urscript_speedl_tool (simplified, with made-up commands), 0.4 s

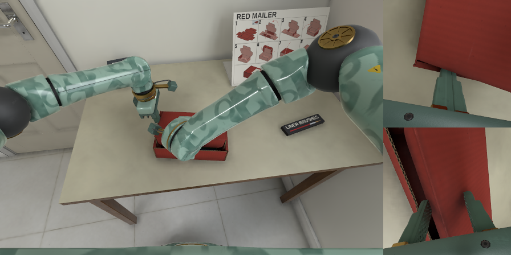R -10 511 323, 3 83 56, 4 -56 83, 48. L -124 532 412, 12 99 -1, -3 0 -100, 0. Base. Head 0 55. Camera 619, 0 82 57, 100 0 0

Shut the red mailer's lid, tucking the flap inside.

right: speedl(in_tool([-0.001, -0.032, -0.006, 0.68, 0.00, 0.00]), a=5)
right: rq_move(98)
left: speedl(in_tool([0.000, 0.000, 0.000, 0.00, 0.00, 0.00]), a=5)
left: rq_move(248)
set_base([0.000, 0.000, 0.000])
set_head([0.00, 0.00])
